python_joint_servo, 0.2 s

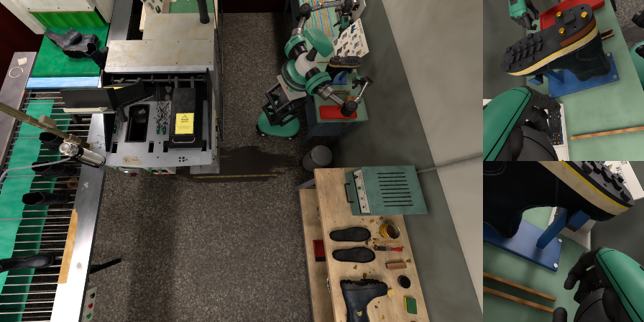R joints 109 75 -101 110 109 -54 -28, 485 -232 955, 0 1 -100, 54 84 1, 13, tips 17 28 107, 17 67 108, 6 43 74, -10 40 66, -22 39 60. L joints 126 53 -96 84 125 -94 -53, 492 241 1125, -1 24 -97, -2 97 24, 71, tips 15 12 123, 15 -104 124, 6 -43 74, -10 -40 66, -21 -39 59. Torso joints 227. Base. Camera -930 -908 2448, 11 25 -96, 93 -38 1
right.servo_j([1.904, 1.302, -1.768, 1.921, 1.911, -0.944, -0.490])
right.gripper.move(0.013)
right.move_thumb(0.017, 0.028, 0.107)
right.move_index(0.017, 0.067, 0.108)
right.move_middle(0.006, 0.043, 0.074)
right.move_ring(-0.010, 0.040, 0.066)
right.move_little(-0.022, 0.039, 0.060)
left.servo_j([2.202, 0.927, -1.682, 1.464, 2.173, -1.645, -0.926])
left.gripper.move(0.071)
left.move_thumb(0.015, 0.012, 0.123)
left.move_index(0.015, -0.104, 0.124)
left.move_middle(0.006, -0.043, 0.074)
left.move_ring(-0.010, -0.040, 0.066)
left.move_little(-0.021, -0.039, 0.059)
torso.move(0.227)
base.move(0.000, 0.000, 0.000)

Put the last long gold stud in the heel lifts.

right.servo_j([1.857, 1.284, -1.815, 1.758, 2.040, -0.957, -0.789])
right.move_thumb(0.017, 0.027, 0.107)
right.move_middle(0.006, 0.044, 0.074)
right.move_little(-0.021, 0.039, 0.060)
left.servo_j([2.200, 0.927, -1.683, 1.464, 2.173, -1.644, -0.927])
left.move_index(0.016, -0.105, 0.124)
left.move_little(-0.021, -0.040, 0.059)
